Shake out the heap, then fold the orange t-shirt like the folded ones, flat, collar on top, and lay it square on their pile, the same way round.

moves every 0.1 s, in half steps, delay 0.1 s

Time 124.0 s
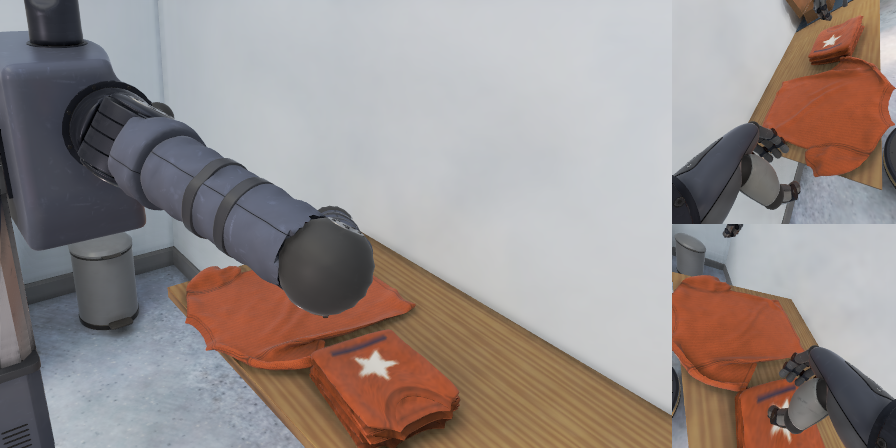C525 R507641481500600501520499598044t515517624i521576626m504576625r488577622l472579609e507567382 L429641580501600500401501512044t515483624i521424625m504424625r487423622l472421609e331569593

R508506507 B536500500
B531500499
B517500499
hold
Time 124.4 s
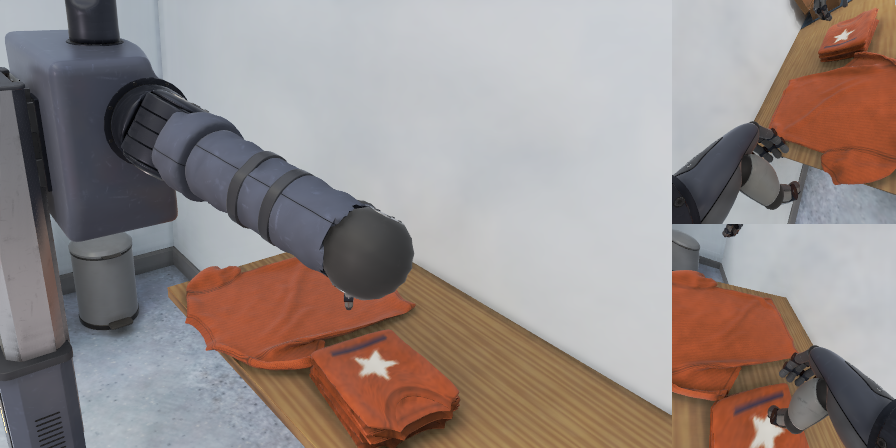C525 R520643490499600500520500598044t515517624i521576626m504576625r488577622l472579609e516567390 L442642589500600499401500512044t515483624i521424625m504424625r487423622l472421609e341569601

hold
hold
hold
hold
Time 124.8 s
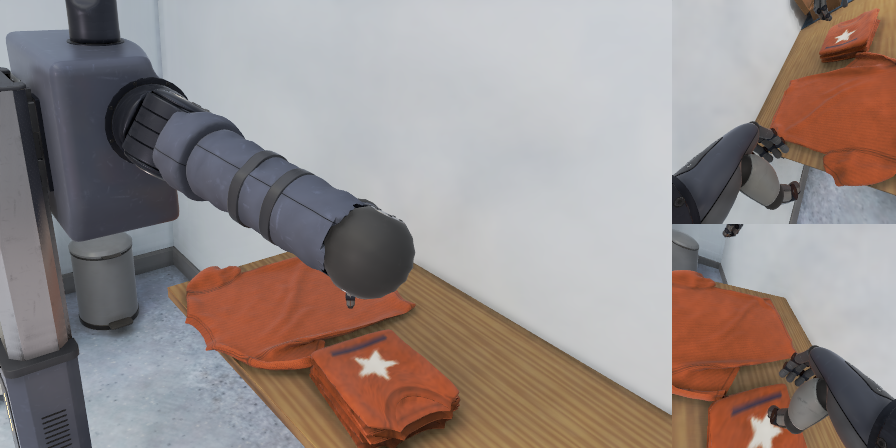C525 R517641488501600501520499598044t515517624i521576626m504576625r488577622l472579609e516567389 L439641587501600500401501512044t515483624i521424625m504424625r487423622l472421609e341569600

hold
hold
hold
R483494514500494500500t500501500i500499500r500497500l500497500 L510494506500504500500t500495500i500504500m500505500r500505500l500505500
